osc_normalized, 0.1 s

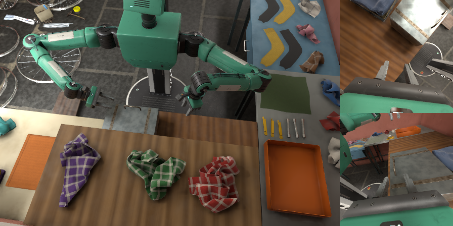R 431 -168 161, 1 91 -42, 100 -1 0, 43. L 477 243 264, 12 -24 -96, -88 -47 0, 44. Base. Camera 1037 246 1277, -46 -7 -88, -13 99 -1

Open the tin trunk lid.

[-0.002, 0.022, -0.018, 0.006, 0.012, 0.028, 0.21, 0.000, 0.000, 0.000, 0.000, 0.000, 0.000, 0.21, 0.000, 0.000, 0.000]
